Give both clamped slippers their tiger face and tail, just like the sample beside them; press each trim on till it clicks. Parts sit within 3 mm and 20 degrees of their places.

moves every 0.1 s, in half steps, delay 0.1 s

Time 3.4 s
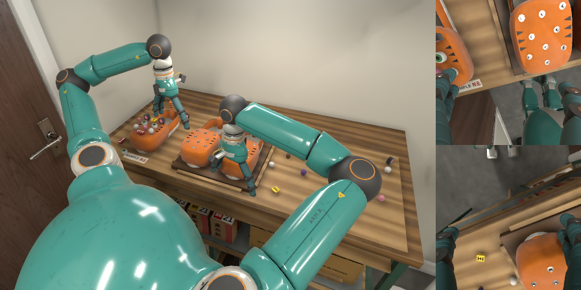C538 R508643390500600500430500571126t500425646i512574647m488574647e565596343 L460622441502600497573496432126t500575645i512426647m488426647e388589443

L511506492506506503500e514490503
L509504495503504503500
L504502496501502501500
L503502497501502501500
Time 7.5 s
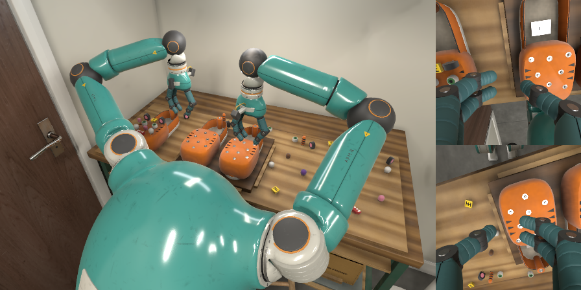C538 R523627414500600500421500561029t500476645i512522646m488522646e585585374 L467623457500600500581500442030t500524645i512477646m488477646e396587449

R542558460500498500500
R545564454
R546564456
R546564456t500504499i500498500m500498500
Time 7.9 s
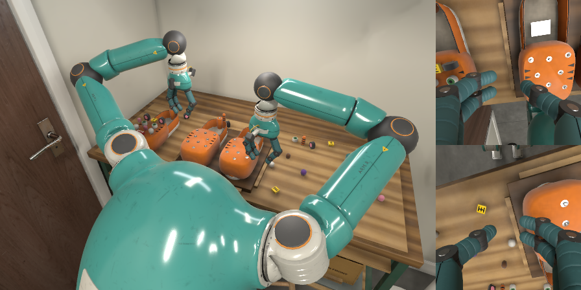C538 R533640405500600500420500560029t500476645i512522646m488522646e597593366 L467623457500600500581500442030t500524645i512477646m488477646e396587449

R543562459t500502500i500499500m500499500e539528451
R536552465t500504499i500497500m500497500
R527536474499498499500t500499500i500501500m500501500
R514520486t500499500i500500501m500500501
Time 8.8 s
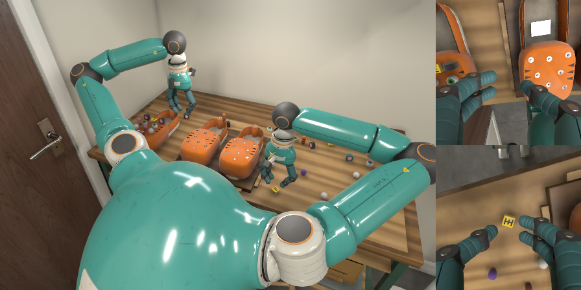C538 R542653396500600500420500559026t500478646i512521647m488521647e605600356 L467623457500600500581500442030t500524645i512477646m488477646e396587449

R500546500
R501534501t500505500i500494500m500494500
R500522500
R500512500t500506500i500494500m500494500
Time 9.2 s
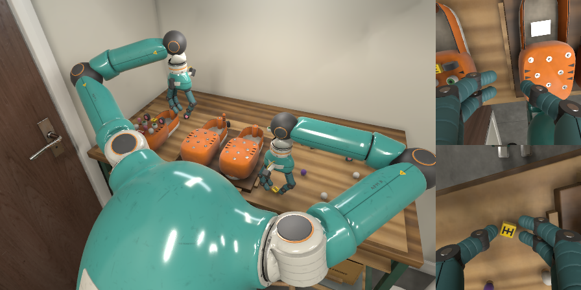C538 R542662397500600500419500559022t500480646i512519647m488519647e605605357 L467623457500600500581500442030t500524645i512477646m488477646e396587449

Rt500506499i500493499m500493499
Rt500503500i500494500m500496500
Rt500500499i500494500m500499500
Ri500494500m500499499
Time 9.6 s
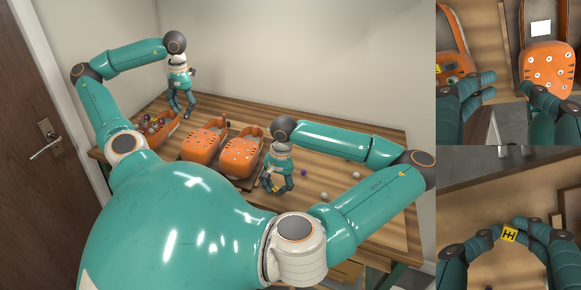C538 R542662397500600500419500559013t500483646i512512647m488515648e605605357 L467623457500600500581500442030t500524645i512477646m488477646e396587449

Ri500494500
Rt500504499i500497498m500494498
Rt500512496i500493496m500489496
Rt500519492i500489493m500484494
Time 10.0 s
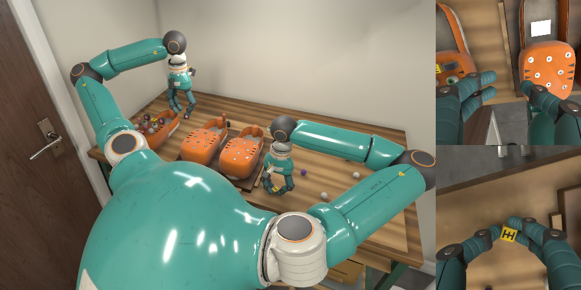C538 R542663397500600500419500559011t500483645i512506646m488515647e605605357 L467623457500600500581500442030t500524645i512477646m488477646e396587449

Rt500520491i500488494m500482493
Ri500491496
R500496500t500512495i500497499m500485494
R497476506500504500500
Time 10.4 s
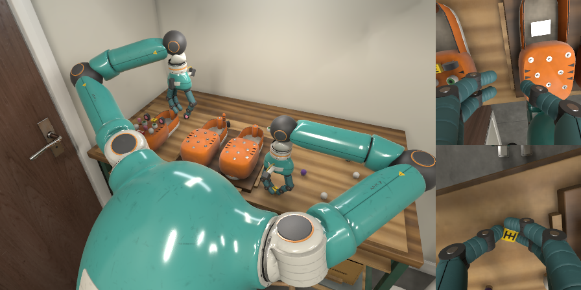C538 R542663397500600500419500559005t500486644i512503644m488515647e605605357 L467623457500600500581500442030t500524645i512477646m488477646e396587449

R493450513500510500500
R485432531500522500500
R476424548500534500500
R470426559500544500500
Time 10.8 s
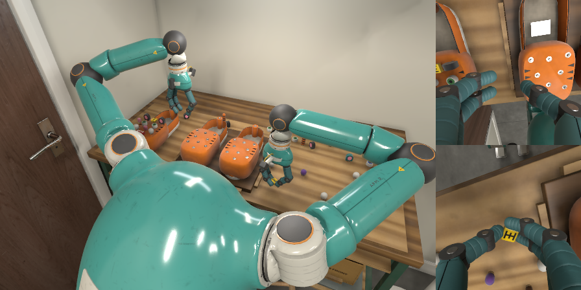C538 R539651401500600500427500568006t500486644i512503644m488515647e601598362 L467623457500600500581500442030t500524645i512477646m488477646e396587449

R466432566500550500500
R463448574500554500500e445456550
R459462581500560500500
R457470585500564500500m500483493
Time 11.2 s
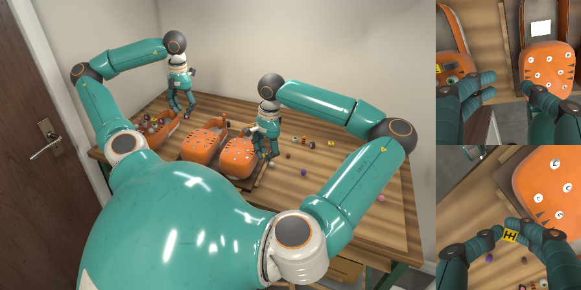C538 R531638416500600499458500591006t500486644i512503644m488515647e589589373 L467623457500600500581500442030t500524645i512477646m488477646e396587449

R457476583500562500500t500514493i500495498m500482492
R463478571501552499500t500516492i500494497m500480491
R473484553503540500500t500517492i500493497m500479491
R487492529503522500500t500515493i500495498m500481492
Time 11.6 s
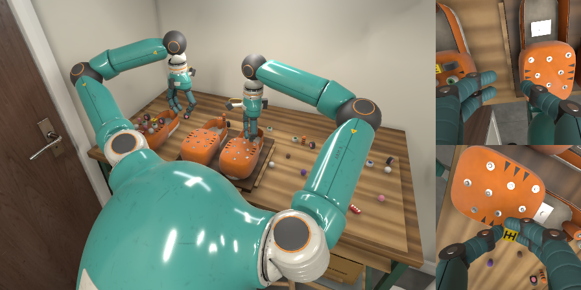C538 R523633433500600499500501600006t500486644i512503644m488515647e575585382 L467623457500600500581500442030t500524645i512477646m488477646e396587449

Rt500513495i500497499m500483493
Rt500511496i500499500
Rm500484493
R497502500t500513494i500498499m500483493
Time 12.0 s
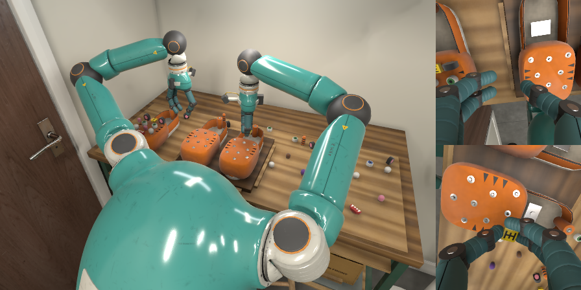C538 R522632435500600500506500600006t500486645i512503645m488515647e574585383 L467623457500600500581500442030t500524645i512477646m488477646e396587449

R487510498
R479520498500498500500t500514494i500496499m500482493
R483528500
R494528500
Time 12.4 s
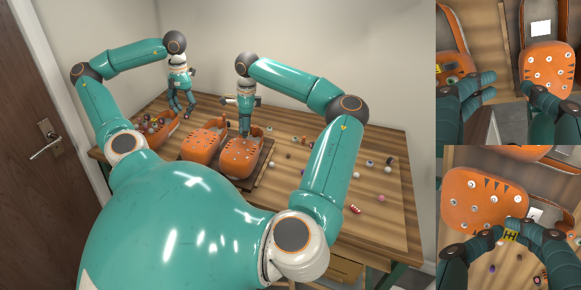C538 R518635435500600500505500600006t500486645i512503645m488515647e573587384 L467623457500600500581500442030t500524645i512477646m488477646e396587449

R500522500
R500516500
R500514500
R500516500
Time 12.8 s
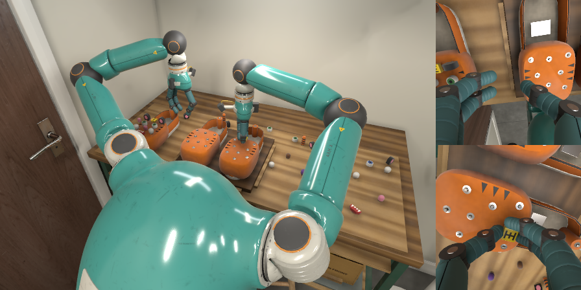C538 R518640435500600500505500600006t500486645i512503645m488515647e574589385 L467623457500600500581500442030t500524645i512477646m488477646e396587449

R500520500e501506501
R500528500t500515493i500496498m500481492e504510502
R501528501t500517492i500495497m500480491e503508500
R501522501t500519491i500490494m500481493e504506499
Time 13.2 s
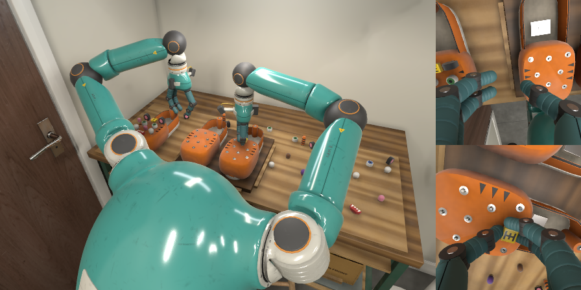C538 R518641435500600501505499600005t500486644i512502645m488515646e574589384 L467623457500600500581500442030t500524645i512477646m488477646e396587449

R503506500t500520490i500490494m500480493
R503492500
R501492501
hold
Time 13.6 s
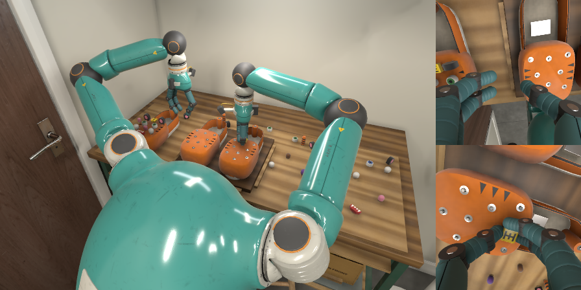C538 R518641435501600500505500600005t500486644i512501644m488515647e574588384 L467623457500600500581500442030t500524645i512477646m488477646e396587449

R501494499
hold
Rt500515493i500493496m500484494
R501498501t500505498i500498499m500494498
Rt500499500i500501500m500501500
R501500499t500498500i500502500m500502500
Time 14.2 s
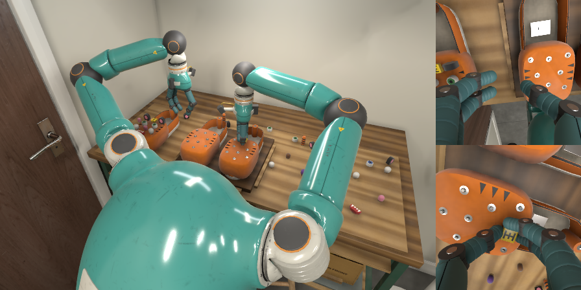C538 R518641435500600500505500600007t500484645i512502644m488515647e574588384 L467623457500600500581500442030t500524645i512477646m488477646e396587449

Rt500497500i500503500m500503500
Rt500496500i500504500m500504500
Ri500504500m500504500
R501500501t500500499i500504500
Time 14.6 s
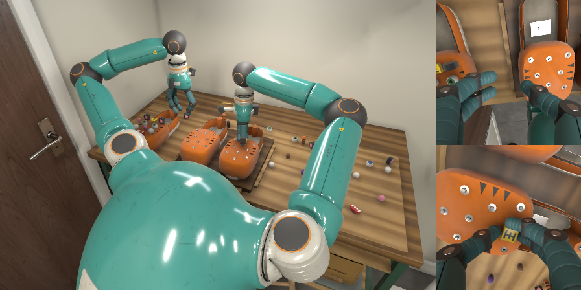C538 R518641435500600500505500600015t500481645i512505644m488519647e574588384 L467623457500600500581500442030t500524645i512477646m488477646e396587449

Rt500502500m500501500
R500498500i500503500
R500488500m500499500
R504476496t500499500i500507501m500500499
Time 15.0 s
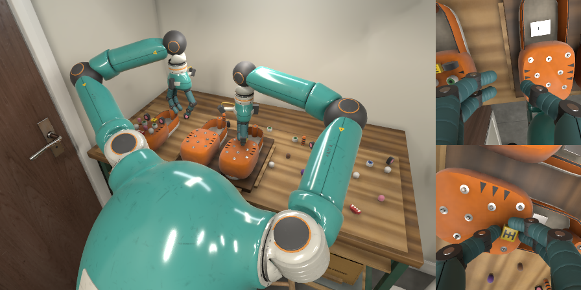C538 R518640435500600500505500600015t500482645i512509644m488521647e574588384 L467623457500600500581500442030t500524645i512477646m488477646e396587449

R525474479500508500500t500498500i500510501
R549478461500518500500t500497501i500509502
R570494446500526500500i500507501
R582510438500530500500i500503501e576500432
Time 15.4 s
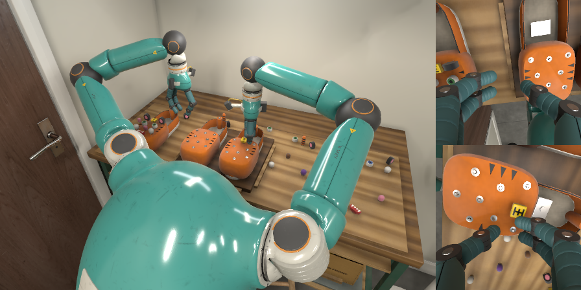C538 R528635428500600500517500599022t500480645i512518646m488521646e583586377 L467623457500600500581500442030t500524645i512477646m488477646e396587449

R586520434500530500500i500501501m500499500e578506423
R585522433500530500500t500499500i500501501e573508417
R584522434499530501500e566512415
R585522435497530500500e556510414
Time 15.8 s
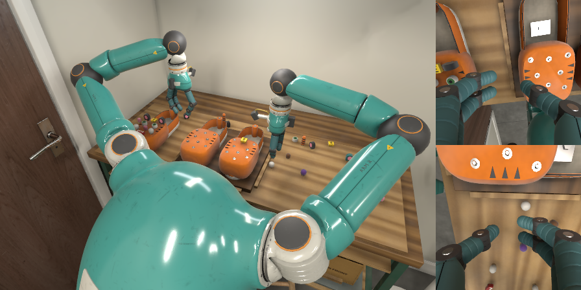C538 R547640414500600501539500592024t500479646i512520647m488520646e599588359 L467623457500600500581500442030t500524645i512477646m488477646e396587449

R585522435499530499500e549510409
R586522434499532499500e543512403
R586522434500532500500e536514399
R584524434500530500500e526512400
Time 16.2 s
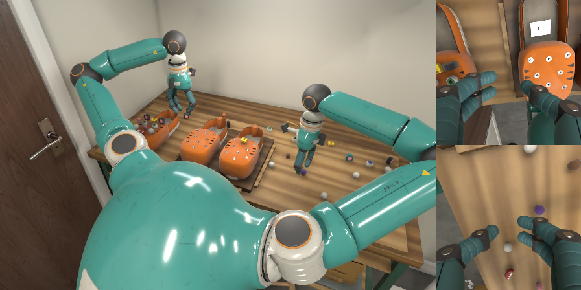C538 R566645399500600500560500580024t500479646i512520647m488520646e610590338 L467623457500600500581500442030t500524645i512477646m488477646e396587449

R585520435499530499500e519510399
R585522435497530500500e511510401
R585522435500530500500e502508401
R581520437500528500500
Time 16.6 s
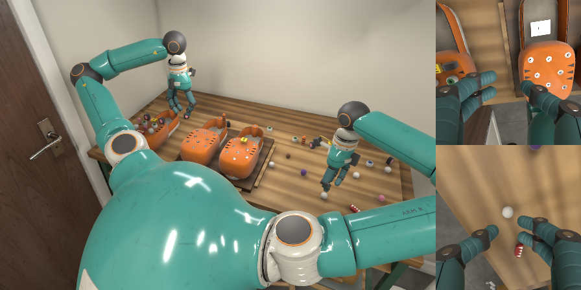C538 R585650386500600500576500565024t500479646i512520647m488520646e612592315 L467623457500600500581500442030t500524645i512477646m488477646e396587449

R571518444499524499500
R555516459499520499500
R530508479500512500500
R510502493
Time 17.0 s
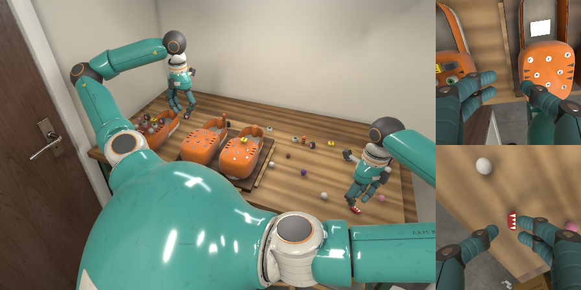C538 R597653377500600500585500553024t500479646i512520647m488520646e611594302 L467623457500600500581500442030t500524645i512477646m488477646e396587449

hold
hold
R500500503
R503500503499502499500
hold
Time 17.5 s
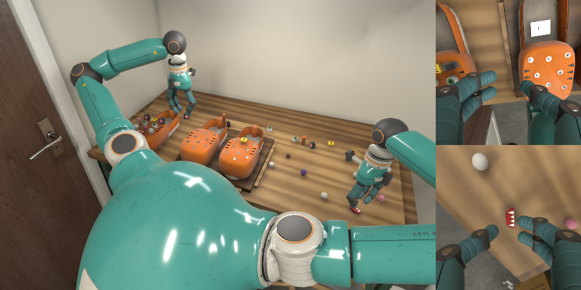C538 R598653377500600500585500553024t500479646i512520647m488520646e611594303 L467623457500600500581500442030t500524645i512477646m488477646e396587449

R501498501500500500500
hold
R500500500
R500504500
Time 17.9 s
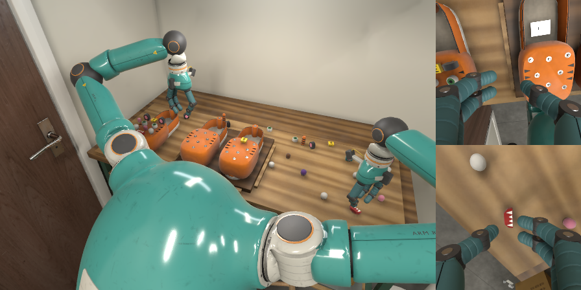C538 R598653377500600500585500552024t500479646i512520647m488520646e611594303 L467623457500600500581500442030t500524645i512477646m488477646e396587449

R500522500
R499542501500502500500
R500544500
R500534500t500505500i500496500m500497501
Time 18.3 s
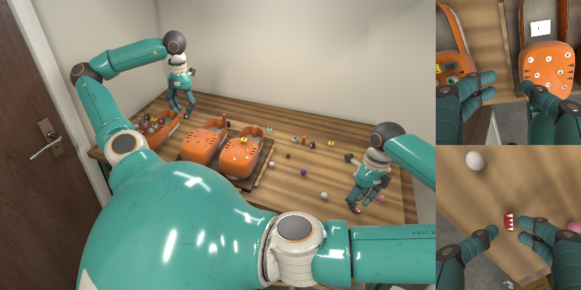C538 R598659377500600500586500552024t500479646i512520647m488520646e612595303 L467623457500600500581500442030t500524645i512477646m488477646e396587449

R500522500i500495500m500496501
R500512500t500505500i500495500m500496500
Rt500506500i500495500m500494500
Rt500505500i500495500m500494500
